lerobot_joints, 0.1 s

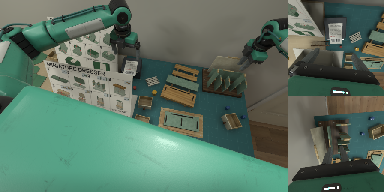R joints 75 39 -82 70 -101 85 -72, 715 -316 186, 0 -1 -100, -97 -23 0, 26. L joints 65 50 -68 108 75 -97 54, 557 260 231, 0 0 -100, 0 -100 0, 110. Torso joints 713. Base. Camera 118 21 722, 44 15 -89, 32 -95 0
{"right_j1.pos": 75.4, "right_j2.pos": 39.0, "right_j3.pos": -81.8, "right_j4.pos": 70.1, "right_j5.pos": -100.6, "right_j6.pos": 85.1, "right_j7.pos": -72.3, "right_grip.pos": 24, "left_j1.pos": 64.9, "left_j2.pos": 50.0, "left_j3.pos": -67.9, "left_j4.pos": 107.6, "left_j5.pos": 75.4, "left_j6.pos": -96.9, "left_j7.pos": 53.7, "left_grip.pos": 100, "t1.pos": 713.2, "forward.pos": 0.0, "left.pos": 0.0, "turn_left.pos": 0.0}

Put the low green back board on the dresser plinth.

{"right_j1.pos": 74.2, "right_j2.pos": 33.8, "right_j3.pos": -81.9, "right_j4.pos": 62.2, "right_j5.pos": -101.6, "right_j6.pos": 82.8, "right_j7.pos": -69.3, "right_grip.pos": 24, "left_j1.pos": 64.9, "left_j2.pos": 50.0, "left_j3.pos": -67.9, "left_j4.pos": 107.8, "left_j5.pos": 75.4, "left_j6.pos": -96.9, "left_j7.pos": 53.7, "left_grip.pos": 100, "t1.pos": 713.1, "forward.pos": 0.0, "left.pos": 0.0, "turn_left.pos": 0.0}
